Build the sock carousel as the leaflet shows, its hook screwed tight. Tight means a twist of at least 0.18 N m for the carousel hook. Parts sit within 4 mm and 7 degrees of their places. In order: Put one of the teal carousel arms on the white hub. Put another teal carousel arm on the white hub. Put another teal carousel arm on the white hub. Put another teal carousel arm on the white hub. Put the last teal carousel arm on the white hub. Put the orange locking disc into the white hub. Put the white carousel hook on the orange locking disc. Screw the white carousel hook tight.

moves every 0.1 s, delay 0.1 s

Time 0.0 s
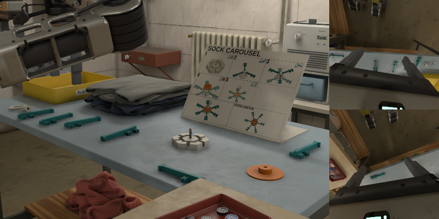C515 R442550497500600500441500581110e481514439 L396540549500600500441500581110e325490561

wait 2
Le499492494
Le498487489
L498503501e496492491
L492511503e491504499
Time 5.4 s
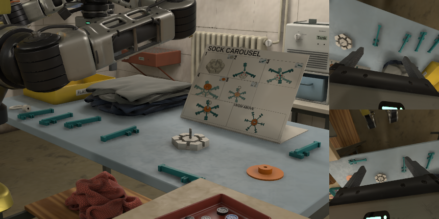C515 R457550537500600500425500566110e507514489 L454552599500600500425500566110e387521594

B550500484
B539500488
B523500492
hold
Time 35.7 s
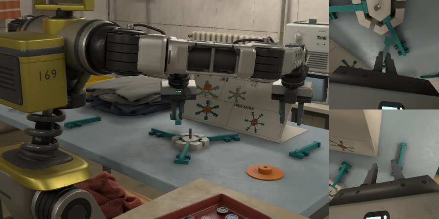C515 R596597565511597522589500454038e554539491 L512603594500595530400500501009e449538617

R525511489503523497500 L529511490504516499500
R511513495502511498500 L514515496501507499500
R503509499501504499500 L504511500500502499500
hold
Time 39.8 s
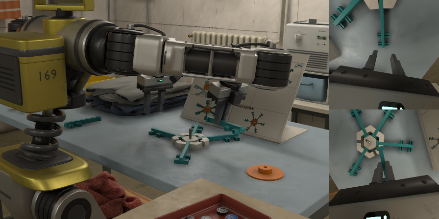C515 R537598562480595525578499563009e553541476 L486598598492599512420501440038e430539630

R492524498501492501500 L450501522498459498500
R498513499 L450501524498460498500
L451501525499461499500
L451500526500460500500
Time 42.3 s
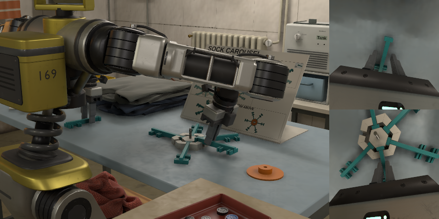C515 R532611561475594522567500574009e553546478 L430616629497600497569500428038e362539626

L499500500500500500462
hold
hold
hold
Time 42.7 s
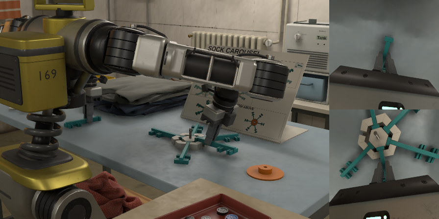C515 R532611561475594522567500574009e553546478 L429616629497600497569500428009e362539625

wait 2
R500506500 L501488500
R500511500 L503476498500501500500
R500509500 L513472488500503500500
R500503500500500500521 L525475477500505500500
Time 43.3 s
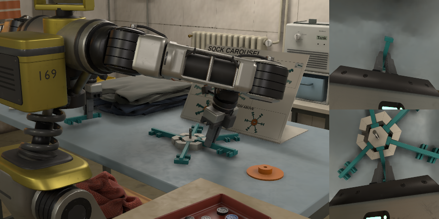C515 R532614561475594522567500574009e552547478 L430611629498600497569500427009e362538625

L536485469500507500500
R500499500 L541495464500507500500
R500490500 L543500462500507499500e553510516
R503480498500501500532 L543500462500508499500e556507513
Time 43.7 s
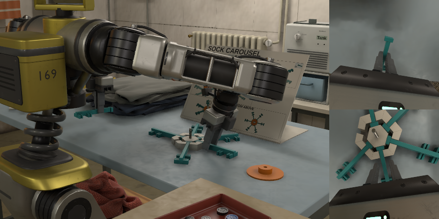C515 R532614561475594522567500574030e552548478 L444604617497600498562500421009e375540631

R513474490498511498500 L543500462500508499500
R524472482495523496500 L543500461500508499500
R532473474493530495500e498481474 L543500461500507499500
R536477468492534495500e496482472 L543500462500507499500
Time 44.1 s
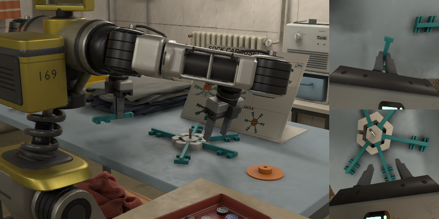C515 R537604557482596523579500562062e553543472 L463604600498600499552500415009e400544635

R535486462491535497500e494487472 L543500462500508499500
R533494457490535498500e493491474 L543500461500508499500
R529498453490534499500 L543499461501508499500
R525500451490534500500 L542499462501507499500
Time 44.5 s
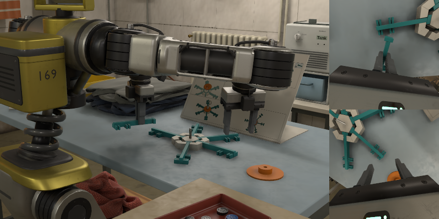C515 R553597541497599516599501515062e550536460 L482604584498600499542500409009e427547630

R520503454491532501500 L540502465500507499500
R514506461492528502500 L535506469499507498500
R508511475494519501500 L522512480
R503514488497509501500 L509516492500502499500
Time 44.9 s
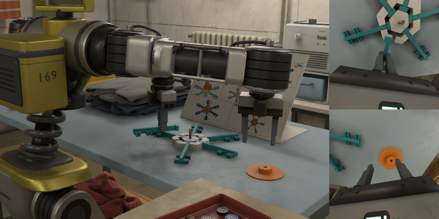C515 R562598521500600503595501468062e546535450 L499605569499600500532500405009e446549618

R500510497 L502512499
hold
hold
hold
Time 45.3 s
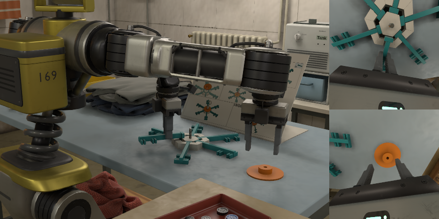C515 R562602518499600500592501460062e545536449 L501609566500600500530500405009e448551616

hold
R503508499 L500502501
R506517497500500499500 L499505501500499501500
R507522496 L499507501
R506521497 L500506500
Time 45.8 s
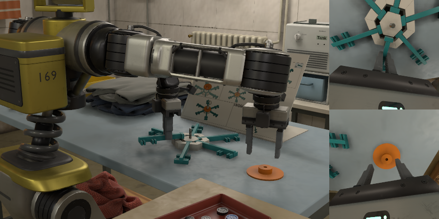C515 R564606518500600500592500460062e545537449 L501610567500600500531500405009e448551616

R503519499 L500504500
R501516500
R500509500
hold
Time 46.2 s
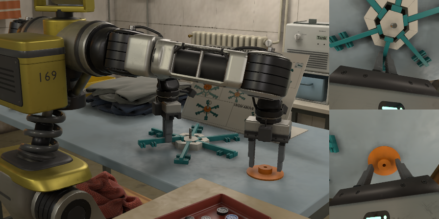C515 R565614517500600500592500460062e546539450 L501612567499600500531500405009e448552615

hold
R500500500500500500460
R500500500500500500460
R500500500500500500460
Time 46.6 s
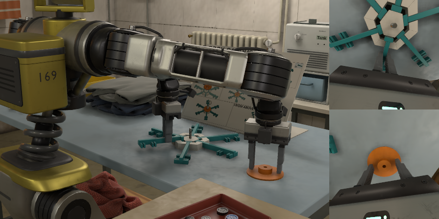C515 R565615517500600500592500460047e546539451 L501612567499600500531500405009e448552615

R500500500500500500490
R500500500500500500490
R500500500500500500490
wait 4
L500506500
L500512500
L500509500
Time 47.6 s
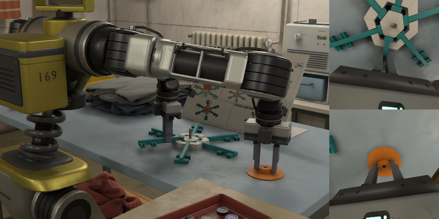C515 R565615517500600500592500460034e546539451 L501613567499600500531500405009e448553615

R500498500 L500503500500500500521
R500490500
R498479502500499500500 L499499500
R491472510500493500500 L499488501
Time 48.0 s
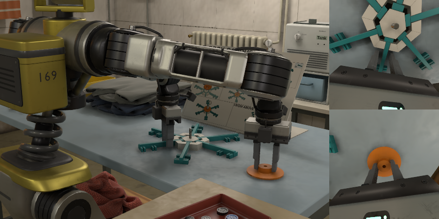C515 R565613517500600500592500460034e546539450 L501616567499600500531500405030e448554615

R484468520500486500500 L498476505500499500522
R477469529499480500500e510493520 L491469519500494501500
R472472534499476500500 L484467534499488502500
R468479537500475500500 L479468543499485502500
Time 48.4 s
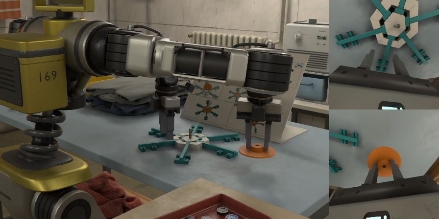C515 R559600525501600500598500478034e548536454 L499607570499600500535500406052e446549618

R467485538500475501500 L478469545499485503500
R467491539500475501500 L478469545498485503500
R466496540500475500500 L478470545498485503500
R465499540500475500500e506499547 L478474548498485503500
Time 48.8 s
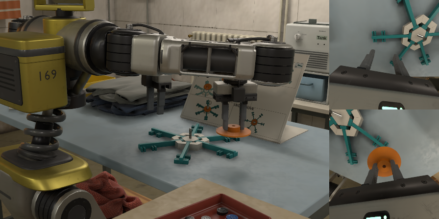C515 R545593541500600500599500516034e553536469 L490593589496600497555500416052e431542629

R466500540500476500500 L478479550499484502500
R470503537501478501500 L478487553499484502500
R474507531501481501500 L479494554498484502500
R484512519500488500500 L479498554498484502500
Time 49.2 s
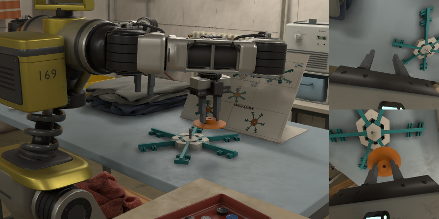C515 R530594558500600500587500550034e554536490 L480584611494600493573499432052e414538635

R493515508500495500500 L479500555499484502500
R499510501 L480500555499485501500
R500503500 L480500555499485501500
R500500500 L480500555499484501500
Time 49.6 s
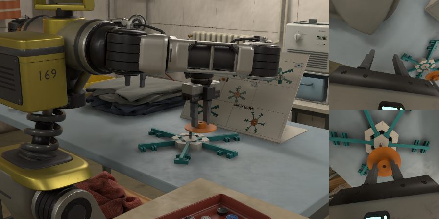C515 R526599563500600500581500559034e553539496 L471583635494599489587499451052e403537636

L481500555499484501500
L478500554498483501500
L473500550498483501500
L462500536498482500500
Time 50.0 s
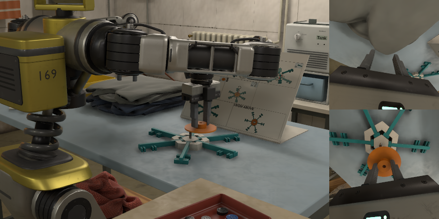C515 R526599563500600500581500559034e553539496 L462583658496599484596500474052e399536636

L451500521498482500500
L444500508497482500500
L442500500497483500500
L442500497497484500500
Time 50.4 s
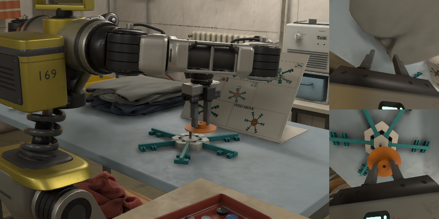C515 R526599563500600500581500559034e553539496 L442583669501598480600499501052e385536635

L442500496496484500500
L442500496495484500500
L442500497495483499500
L442500497494483498500
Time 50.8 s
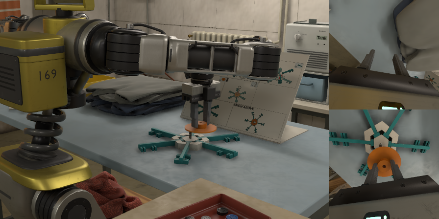C515 R526599563500600500581500559034e553539496 L416583667507597475597499525052e364535627

L442500497494482498500
L443502498494482498500
L444507499495482498500
L447516500494482496500
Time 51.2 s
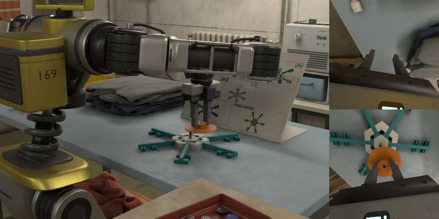C515 R526599563500600500581500559034e553539496 L391584666518594471587500550052e350532617

L451525501494481495500
L456531503494482495500
L462532503495484496500
L475528503497489497500
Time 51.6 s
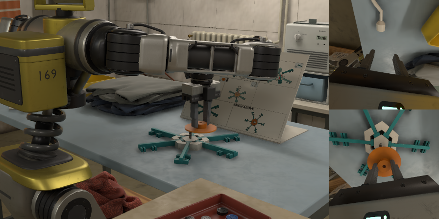C515 R526599563500600500581500559034e553539496 L370593666533589469569500572052e346531612

L487521501499494499500
L495512500
L499504500500500500500
hold
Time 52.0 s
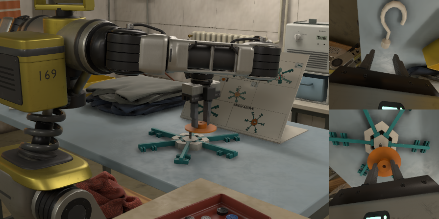C515 R526599563500600500581500559034e553539496 L362603667539587471561500579052e347533614

hold
hold
R496500506 L500508500
R492501512 L500517500
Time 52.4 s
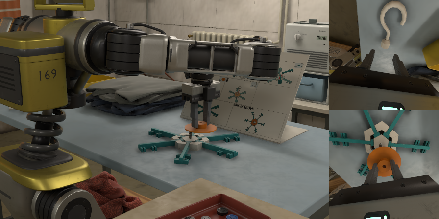C515 R526599563500600500581500559034e553539496 L362603667539587470561500579052e348533615

R489502517501500500500 L500522500
R488501518 L500521500
R489501516 L499518500
R491501513 L500515500
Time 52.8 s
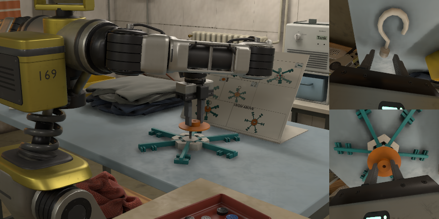C515 R521599570500600501581500559034e551540503 L362612667539587470561500579052e350535617

R494501507 L500509500
R498500502
R500500500
L500500500500500501460
